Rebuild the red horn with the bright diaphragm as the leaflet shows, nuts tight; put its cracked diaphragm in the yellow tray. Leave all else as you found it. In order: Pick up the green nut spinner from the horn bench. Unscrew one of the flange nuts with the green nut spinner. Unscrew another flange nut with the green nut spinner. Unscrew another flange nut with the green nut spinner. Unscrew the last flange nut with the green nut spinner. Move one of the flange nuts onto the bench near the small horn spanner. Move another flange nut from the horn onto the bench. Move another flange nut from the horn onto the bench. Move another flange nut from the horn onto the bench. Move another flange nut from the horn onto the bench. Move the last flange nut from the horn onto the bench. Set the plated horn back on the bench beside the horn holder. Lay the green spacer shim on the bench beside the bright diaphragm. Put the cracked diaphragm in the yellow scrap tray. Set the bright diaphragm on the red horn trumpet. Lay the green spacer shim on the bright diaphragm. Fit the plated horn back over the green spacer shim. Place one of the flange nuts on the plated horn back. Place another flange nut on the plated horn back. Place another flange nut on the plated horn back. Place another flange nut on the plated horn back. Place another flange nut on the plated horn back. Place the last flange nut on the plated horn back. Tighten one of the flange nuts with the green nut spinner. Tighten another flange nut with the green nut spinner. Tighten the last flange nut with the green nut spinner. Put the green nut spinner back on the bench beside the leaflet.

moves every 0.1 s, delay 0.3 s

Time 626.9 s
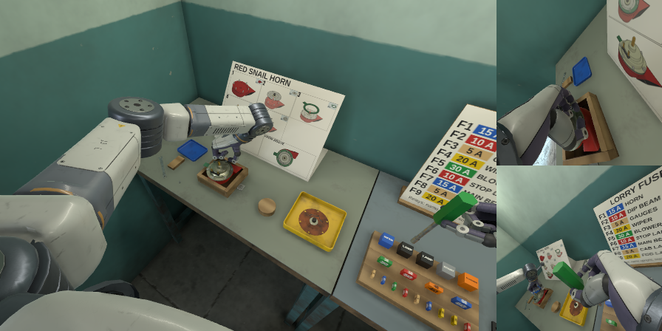C548 R594593306416531545548500588011t515528624i515564625m507545563r490543556l478542551e635553186 L480645390491598481591500459005t518468607i518438608m506457574r490460566l479461559e445569341 E524548

L472478492500518500500
L462485489500521500500
L453493486499522500500
L449498485499522500500
L451504486500521500500
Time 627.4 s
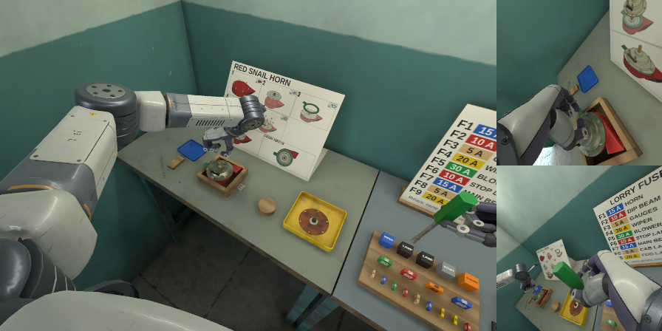C548 R594592306416531545548500588011t515528624i515564625m507545563r490543556l478542551e634553186 L473635388488598484582500443005t518468607i518438608m506457574r490460566l479461559e432560341 E524548

L456511487500521500500
L465520489500521500500
L474530492500522500500
L482535494500520500500e482503485
L486535496500517500500
